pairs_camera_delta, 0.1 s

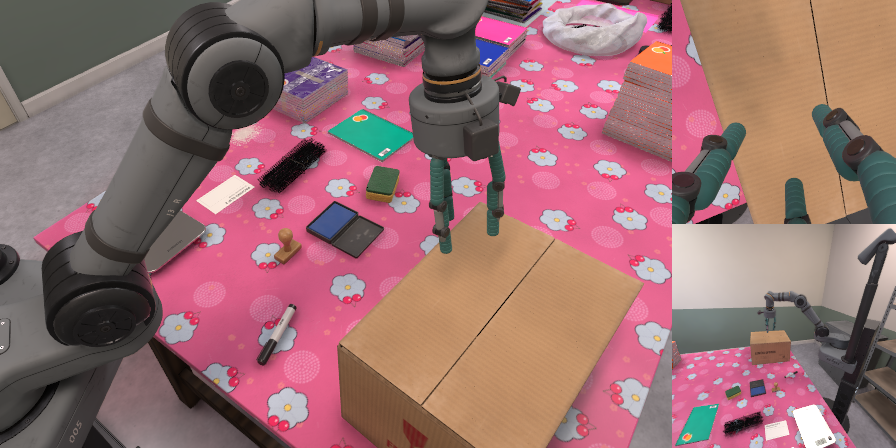R 171 3 694, 20 78 60, 96 -2 -30, 64. Base. Camera 848, -3 -70 -71

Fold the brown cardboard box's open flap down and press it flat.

done
